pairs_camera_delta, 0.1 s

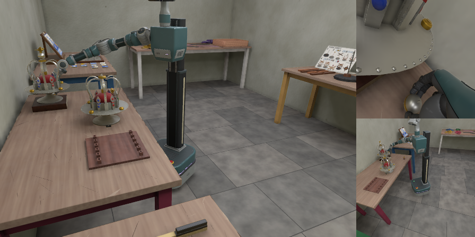R -909 -183 1721, -3 91 41, -79 23 -56, 31, tips 15 23 124, 24 69 126, 6 70 125, -10 40 63, -21 39 57. Base. Camera 1308, 3 -92 -40

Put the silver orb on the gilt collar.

position x=+0 y=-12 z=-5 grip=-15 thumb thumb_x=+2 thumb_y=+21 thumb_z=-6 index index_x=-1 index_y=-12 index_z=-3 middle middle_x=+0 middle_y=-10 middle_z=-3 ring ring_x=+0 ring_y=+0 ring_z=-2 little little_x=+1 little_y=+0 little_z=-2 | base forward=+0 left=+0 turn_left=+0.0
